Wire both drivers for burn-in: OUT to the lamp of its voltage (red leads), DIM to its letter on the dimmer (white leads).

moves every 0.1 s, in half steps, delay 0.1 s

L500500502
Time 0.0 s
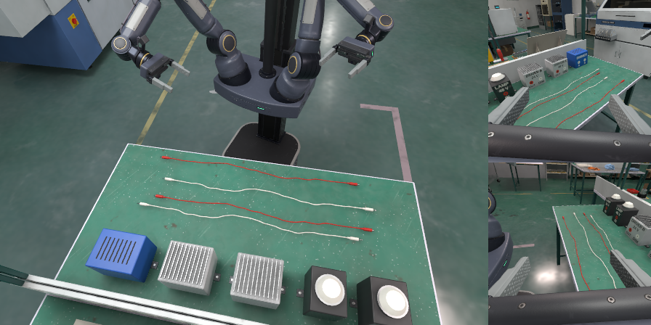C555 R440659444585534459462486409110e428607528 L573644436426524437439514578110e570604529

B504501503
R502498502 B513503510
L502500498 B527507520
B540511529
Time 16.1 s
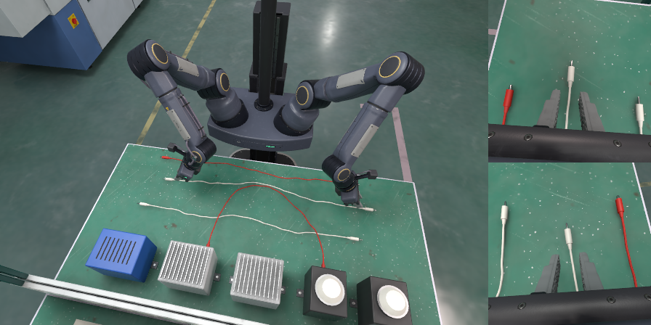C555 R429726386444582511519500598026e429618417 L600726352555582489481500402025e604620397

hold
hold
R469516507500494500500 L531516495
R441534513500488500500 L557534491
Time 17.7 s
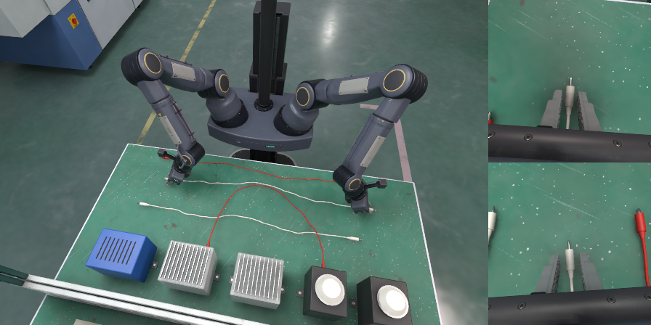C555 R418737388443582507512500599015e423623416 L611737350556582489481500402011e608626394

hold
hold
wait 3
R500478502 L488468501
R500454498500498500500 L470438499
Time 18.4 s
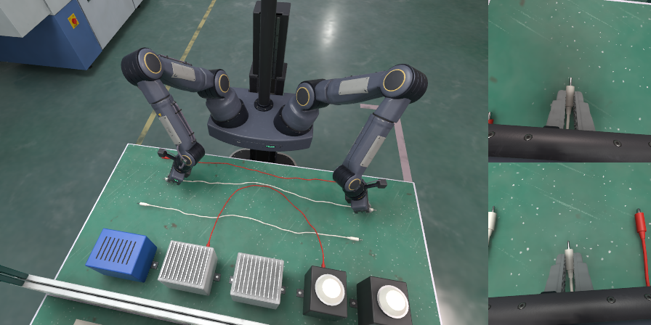C555 R418737388443582507512500599010e423622417 L611736350556582489481501402010e607625395

R497434490500486500500 L434418494498508500500
R496430480500472500500 L402420491500516500500e471468515
R495434471500462500500 L377430485500526500500
R493444467500460500500 L369448484500534500500
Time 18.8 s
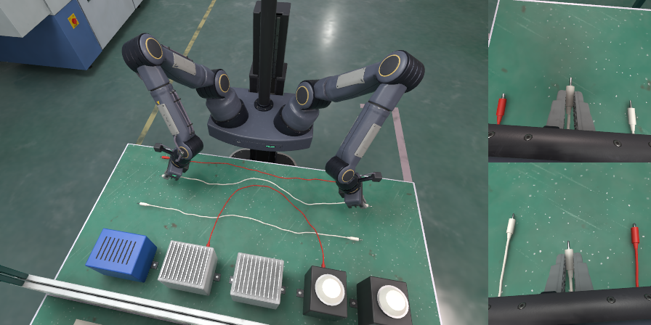C555 R417724385443582499499500600010e425613428 L596721348555582485473500404010e601618398

R491454461500460500500 L365462484500540500500
R492460459500462500500 L361468484500542500500
R494468457500462500500 L361474482500546500500
R494472455498460500500 L359478481500548502500e455514460
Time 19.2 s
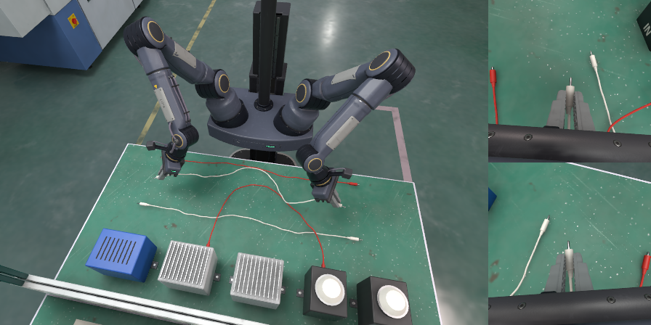C555 R416715377446582484471500596010e426609436 L568713345549582470447500415010e591617393

R494476453498460500500 L357484483500550502500
R494482453500460500500 L357488483500552502500
R492486453500460500500 L357492481500554500500
R494490453498460500500 L357494481500552500500
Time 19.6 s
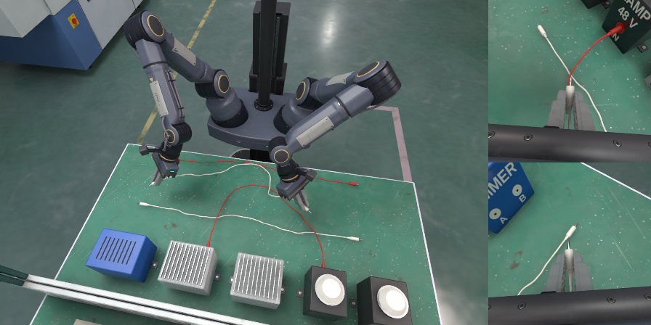C555 R414711367452582469445500584010e425608439 L539710341535582455421500439010e580620385

R494492451498460500500 L351496483500554500500e435532460
R494498451500460500500 L353500483500552502500e437536462
R494500451500462500500 L355504483500550502500e435538466
R495504449500460500500 L355506483500548502500e428540469
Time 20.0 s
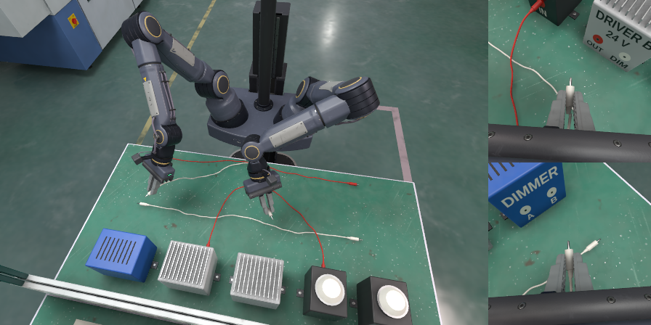C555 R413710356463582457424500565010e422610439 L508710336516582446404501472010e566627377

R496510449500460500500 L357510483498546502500e426544473
R495514449498460500500 L359514481498544502500e424546477
R495522447498460500500 L357520479500540502500e415554480
R495528447500462500500 L363524478500534502500e415560484
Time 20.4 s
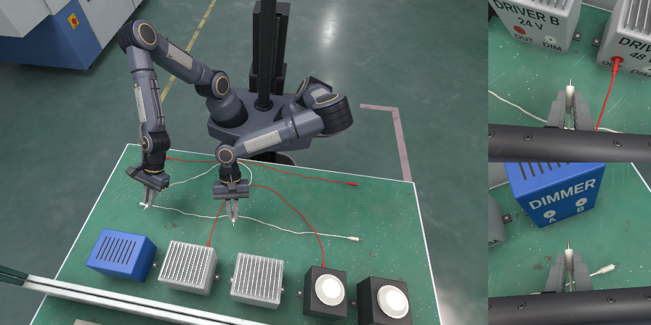C555 R411712346477582448409500541010e417615436 L478712333498582443400501504010e550637372

R497542447500466500500 L368536476500524502500
R495552449500472500500 L378546473498514502500
R495552461500484500500 L412552476
R498536478 L452546480
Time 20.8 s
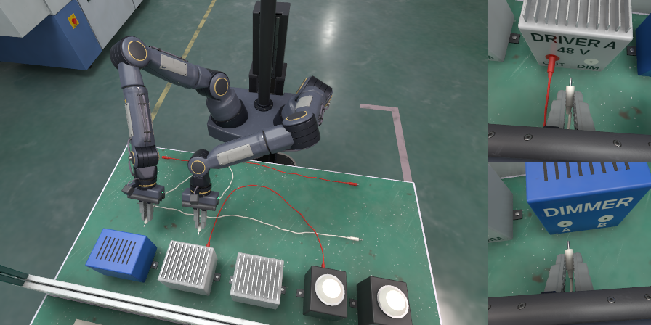C555 R410722335489583445402501520010e409626428 L452721328490582444402501519010e531650372

R503518492498498502500 L483528486
L499508494500500500500
hold
hold
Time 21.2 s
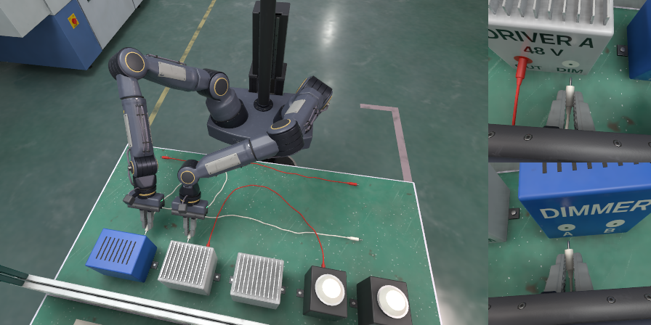C555 R410726333489582444402500519010e409628426 L448726325489582444402500519010e527654372

hold
hold
R504498500 L506500501
hold
R504496500 L506498501
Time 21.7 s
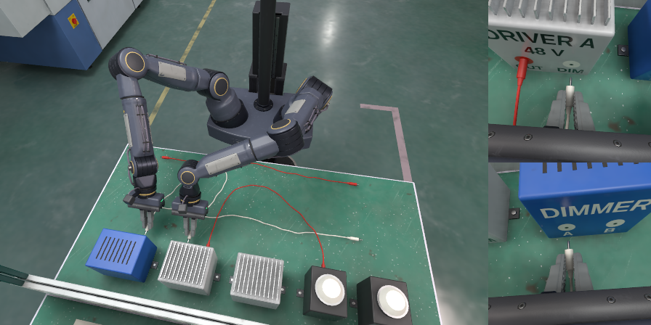C555 R410726333489582444402500519010e409628426 L448726325489582444402501519010e528654372

hold
hold
hold
R499498488 L499498488
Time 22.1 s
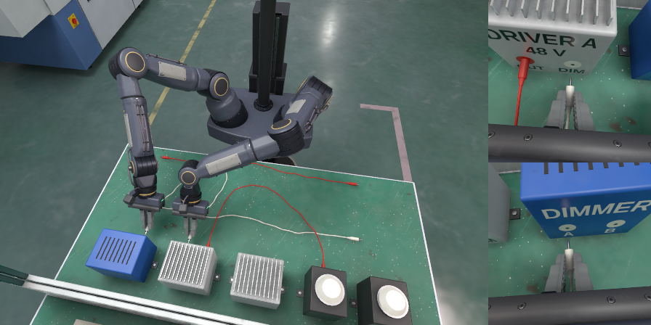C555 R410725332489582444402500519010e409628426 L448726325490582444402501519010e528654372

R496500474 L496498474
R496500474 L494498473
R500498482 L498498482500500502500
R499496486 L499496488
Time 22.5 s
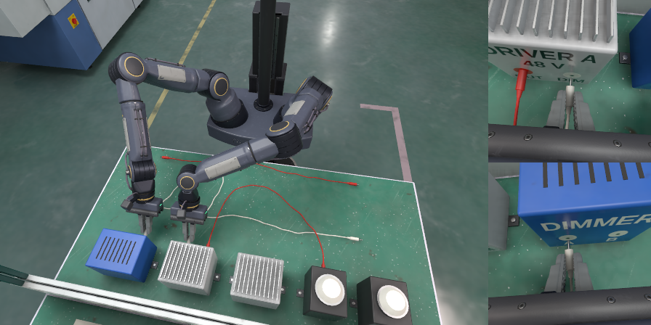C555 R409726328489582444402500519010e408631424 L447726320489582444402500519010e527656372

R499496486 L499498488498500502500
L501498490
hold
hold
